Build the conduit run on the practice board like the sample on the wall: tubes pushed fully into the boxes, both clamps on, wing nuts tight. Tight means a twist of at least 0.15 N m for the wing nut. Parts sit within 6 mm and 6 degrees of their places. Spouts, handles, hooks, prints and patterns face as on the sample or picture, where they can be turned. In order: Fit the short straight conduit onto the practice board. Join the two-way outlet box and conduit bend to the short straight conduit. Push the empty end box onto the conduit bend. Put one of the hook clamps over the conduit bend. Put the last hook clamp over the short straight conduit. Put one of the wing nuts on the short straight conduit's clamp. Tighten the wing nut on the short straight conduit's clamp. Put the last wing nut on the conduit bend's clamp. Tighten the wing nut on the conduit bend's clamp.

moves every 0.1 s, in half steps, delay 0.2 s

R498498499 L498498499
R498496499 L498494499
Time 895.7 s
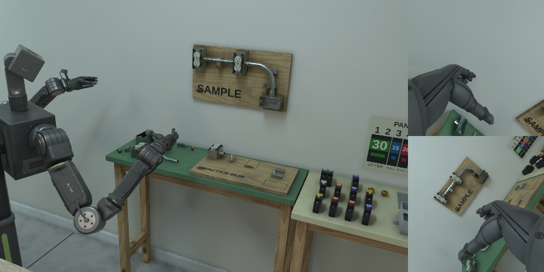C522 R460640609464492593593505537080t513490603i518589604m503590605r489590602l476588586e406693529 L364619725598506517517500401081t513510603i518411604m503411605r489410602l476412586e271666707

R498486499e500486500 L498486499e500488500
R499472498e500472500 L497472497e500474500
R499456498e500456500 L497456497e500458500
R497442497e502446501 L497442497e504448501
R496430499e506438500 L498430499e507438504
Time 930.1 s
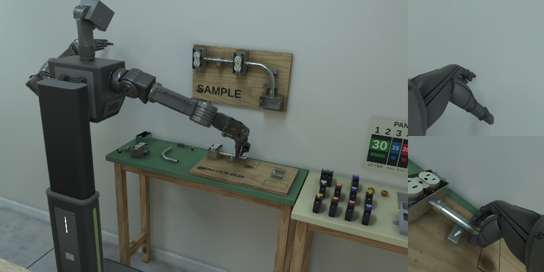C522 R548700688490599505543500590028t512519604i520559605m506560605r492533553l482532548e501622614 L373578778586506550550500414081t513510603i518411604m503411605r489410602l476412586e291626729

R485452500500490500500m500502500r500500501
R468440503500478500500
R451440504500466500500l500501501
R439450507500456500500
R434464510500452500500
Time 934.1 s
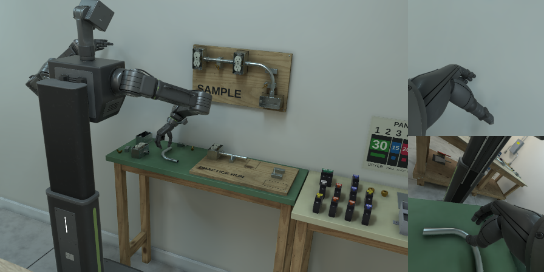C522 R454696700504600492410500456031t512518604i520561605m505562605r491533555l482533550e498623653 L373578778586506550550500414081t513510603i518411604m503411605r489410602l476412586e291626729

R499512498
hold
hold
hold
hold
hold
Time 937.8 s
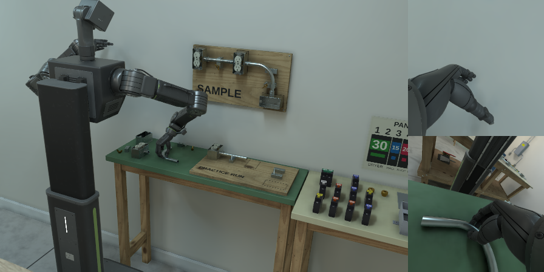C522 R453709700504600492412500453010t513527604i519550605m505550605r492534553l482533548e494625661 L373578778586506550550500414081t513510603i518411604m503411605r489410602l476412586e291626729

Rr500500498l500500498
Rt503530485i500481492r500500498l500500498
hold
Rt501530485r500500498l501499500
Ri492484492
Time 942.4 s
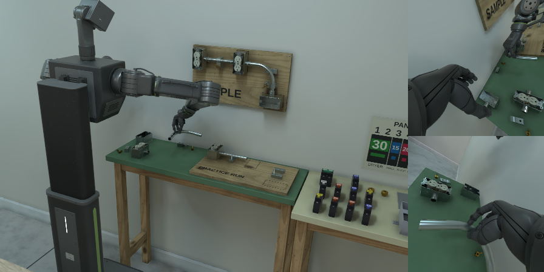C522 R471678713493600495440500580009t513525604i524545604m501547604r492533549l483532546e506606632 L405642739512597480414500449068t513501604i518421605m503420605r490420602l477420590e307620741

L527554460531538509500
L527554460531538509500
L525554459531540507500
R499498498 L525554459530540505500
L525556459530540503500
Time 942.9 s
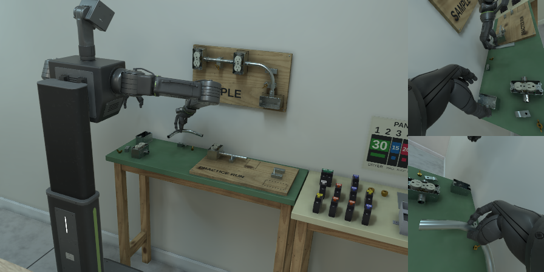C522 R473677715492600496454500589009t513525604i524545604m501547604r492533549l483532546e507605631 L411655731500600501403500477068t513501604i518421605m503420605r490420602l477420590e317623743

L525558459531538501500
L525558459532538499500
L525560459532538499500
L523562459530538497500
L522564461531538495500
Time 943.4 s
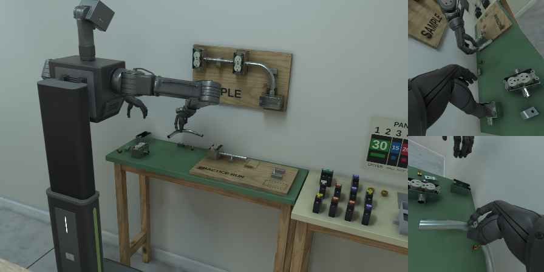C522 R473677715492600496454500589009t513525604i524545604m501547604r492533549l483532546e507605631 L417665725501598521400500502068t513501604i518421605m503420605r490420602l477420590e323627742

L520568460529540492500
L520576462529538492500
L519582464528536492500
L512576472519526493500
L507562483512516495500
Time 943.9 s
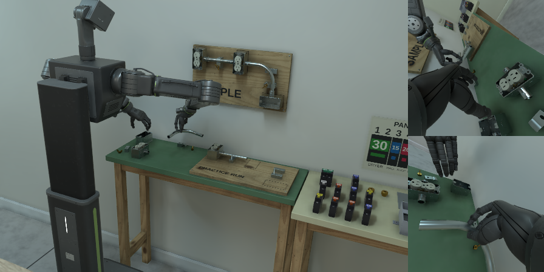C522 R473677715492600496454500589009t513525604i524545604m501547604r492533549l483532546e507605631 L422679718512591540404500529068t513501604i518421605m503420605r490420602l477420590e327635739

L500540492
hold
hold
hold
hold
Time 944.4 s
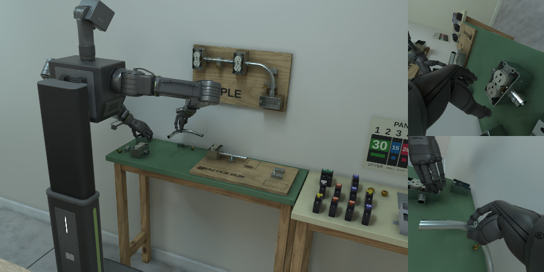C522 R473677715492600496454500589009t513525604i524545604m501547604r492533549l483532546e507605631 L424690714520587546408500540068t513501604i518421605m503420605r490420602l477420590e328641735

hold
hold
R496498499 L496498499
R494498500
hold
L496498499
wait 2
L498516499
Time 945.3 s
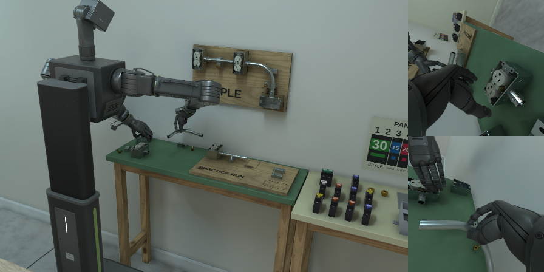C522 R472678715492600496454500589009t513525604i524545604m501547604r492533549l483532546e507605631 L424690714520587546408500540068t513501604i518421605m503420605r490420602l477420590e328641735

L498532501501502498500
L498546501
L496550501
L496548501500500500500
L496544499
hold
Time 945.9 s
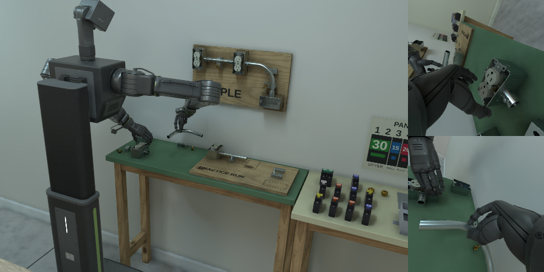C522 R472678715492600496454500589009t513525604i524545604m501547604r492533549l483532546e507605631 L424696715521587546409500541068t513501604i518421605m503420605r490420602l477420590e327643733

L499516498
hold
hold
L496498499
hold
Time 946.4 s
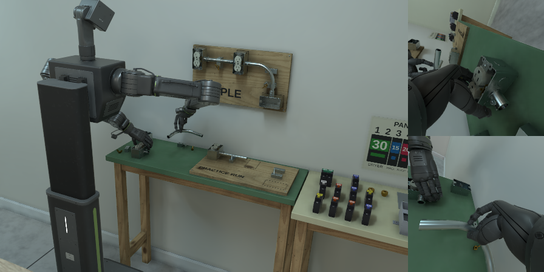C522 R472678715492600496454500589009t513525604i524545604m501547604r492533549l483532546e507605631 L424702715520587546409500541068t513501604i518421605m503420605r490420602l477420590e327646731

Lt500495500i500504500m500505500r500505500l500505502
hold
Lt500495500i500504500m500505500r500505500l500505502
Lt500495500i500504500m500505500r500505500l500505500
Lt500495500i500504500m500505500r500505500l500505500
Lt500495500i500504500m500505500r500505500
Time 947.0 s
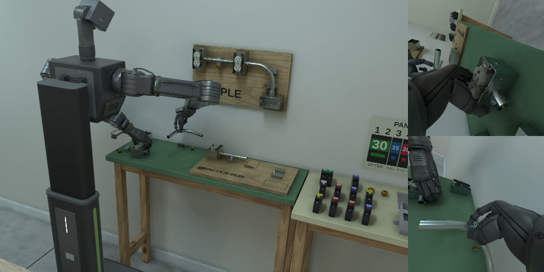C522 R472678715492600496454500589009t513525604i524545604m501547604r492533549l483532546e507605631 L424702715520587546409500541058t513496604i518425605m503425605r490425602l477425592e327646731

Lt500496500i500504500m500505500r500505500l500504500
Lt500496500i500504500m500505500r500505500l500505500
Lt499500500i500505500m500499500r500505500l500505500
Li500499500m500501500r499500500l500502500
Lt500482498i500507499m500505499r500502500
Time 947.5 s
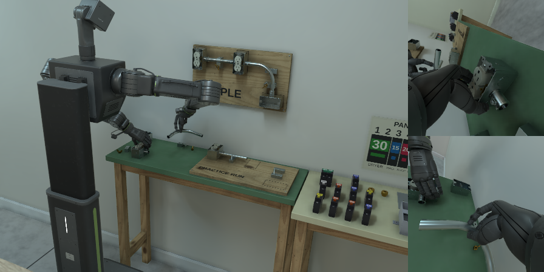C522 R472678715492600496454500589009t513525604i524545604m501547604r492533549l483532546e507605631 L424702715520587546409500541048t513492605i518430605m503431605r490432602l477433592e327646731

Lt502464491i500516497m500510498r500504499
Lt504454483i500524495m500513497r501506499
Lm500514497r501507499
Lt504456482i499526494m500516496l500503500
Li499527494
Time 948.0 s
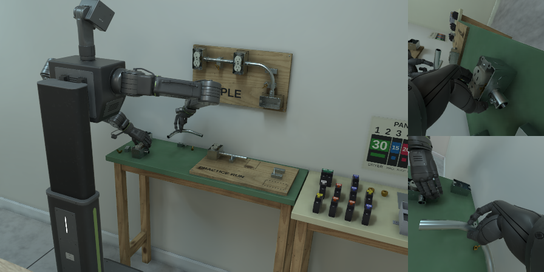C522 R472678715492600496454500589009t513525604i524545604m501547604r492533549l483532546e507605631 L424702715520587546409500541044t513488604i518431605m503431605r489431602l477434592e327646731

Lm501517496l500502500
hold
hold
R506494493501504498500 L498482499
R518490489501508498500 L500460500
R537480480501514498500 L513426504
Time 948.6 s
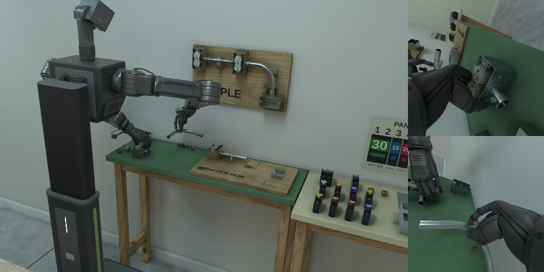C522 R472678715492600496454500589009t513525604i524545604m501547604r492533549l483532546e507605631 L424702715520587546409500541044t514488605i517431605m503431605r490431602l477437592e327646731

R554474472500518500500 L531402509500502500500
R569466464500522500500 L559396518
R581464460500526500500 L584406525500504500500e585444538
R585462459500528500500 L609428535500504500500e602448529
R585462459500530500500 L622448539500506500500e612452517
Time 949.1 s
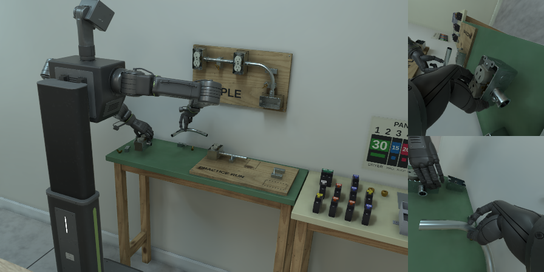C522 R480674711492600497462500593009t513525604i524545604m501547604r492533549l483532546e507603624 L428689716520587546409500541044t515488605i517431605m504432605r490432602l477437592e331640736

R576464462500526500500 L629464543t501456482e614458503
R567468466498524499500 L629474543499506498500e615462493
R550474473499518498500 L625482542e611464483
R535480481501512498500 L616486539499504498500
R518488489500506500500 L593488530501504498500
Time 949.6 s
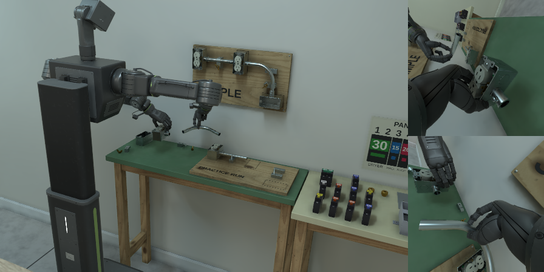C522 R497667703491600498480500598009t513525604i524545604m501547603r492533549l483532546e505600611 L453679724521587545410499544044t515488605i517431605m504432605r490432602l477437592e353631739

R506494493500504500500 L568490523
R499496498 L538492511
Lt500456482
L502496501
hold
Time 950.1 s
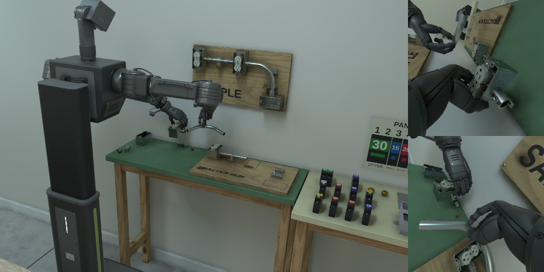C522 R502665701491600499486500599009t513525604i524545604m501547603r492533549l483532546e504600608 L472677730522587544411499546044t515488605i517431605m504432605r490432602l477437592e369626735

hold
hold
hold
hold
L494498498
hold
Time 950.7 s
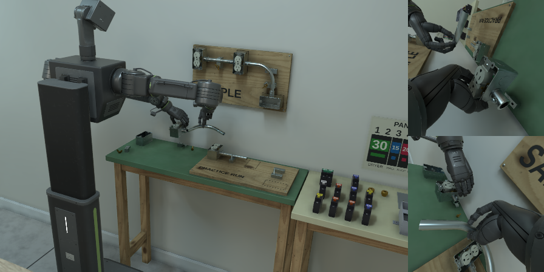C522 R502665701491600499486500599009t513525604i524545604m501547603r492533549l483532546e504600608 L473677731523587544411500546044t513488605i518431605m504431605r490432602l477437592e370626735

hold
L497498497
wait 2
B500499500
B500494500
B500487500
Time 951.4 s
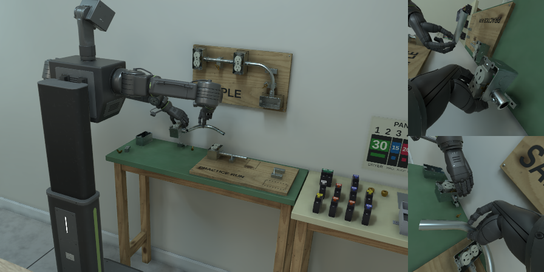C522 R502665701491600499486500599009t513525604i524545604m501547603r492533549l483532546e504600608 L472677730523587544411500546044t513488605i518431605m504431605r490432602l477437592e370626735

B500479500
B500472500
B500466500
B500461500
B500455500
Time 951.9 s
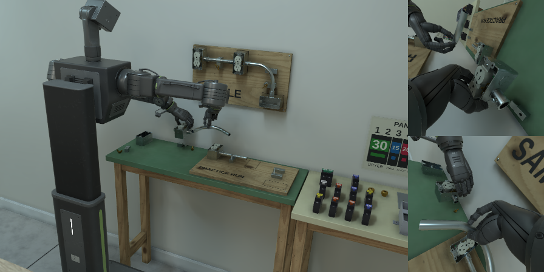C522 R513665696491600499486500599009t513525604i524545604m501547603r492533549l483532546e515600603 L483677726523587544411500546044t513488605i518431605m504431605r490432602l477437592e380626730

B500450500
B500446500
B499443499
B499441499
B500439500
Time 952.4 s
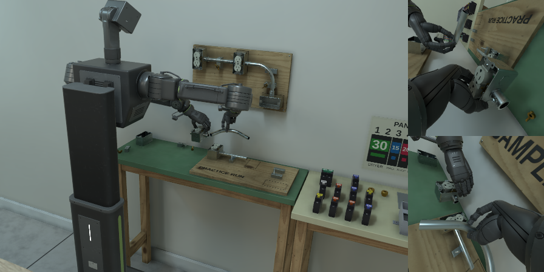C522 R534665687491600499486500599009t513525604i524545604m501547603r492533549l483532546e533600595 L504677716523587544411500546044t513488605i518431605m504431605r490432602l477437592e399626721

L494496498 B500438500
B500437500
B500438500
B500440500
B499443499
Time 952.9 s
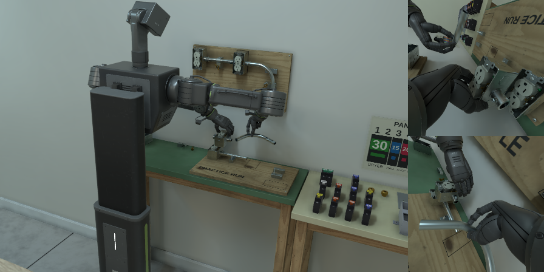C522 R563665673491600499487500599009t513525604i524545604m501547603r492533549l483532546e562600581 L533677702523587544411500547044t513488605i518431605m504431605r490432602l477437592e428626708

B499446499
B500450500
B500454500
B500459500
B500465500
